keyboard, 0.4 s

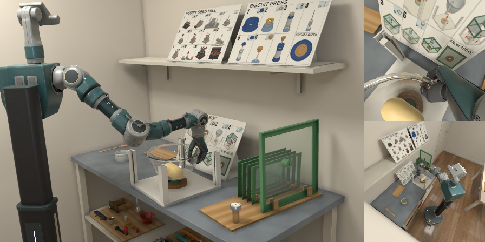R 6 594 1707, -56 82 -14, 64 54 55, 0, tips 16 48 121, 22 62 126, 5 62 126, -13 59 122, -28 57 109. Base. Camera 710, -1 23 97, 100 5 0

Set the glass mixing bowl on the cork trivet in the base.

> a1 f13 w3 i1
